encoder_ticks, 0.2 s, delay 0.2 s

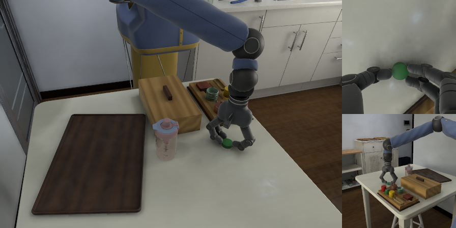R joints 109 15 -122 83 -65 21 -56, 873 -36 9, 0 1 -100, -83 -56 -1, 29, tips 0 -26 157, 15 26 159, -15 25 159. Torso joints 502. Camera 1389 -462 636, -73 29 -62, 34 94 3
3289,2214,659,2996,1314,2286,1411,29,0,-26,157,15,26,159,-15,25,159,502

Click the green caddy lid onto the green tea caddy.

3326,2217,676,3016,1289,2311,1399,14,0,-14,152,15,14,155,-15,14,156,502
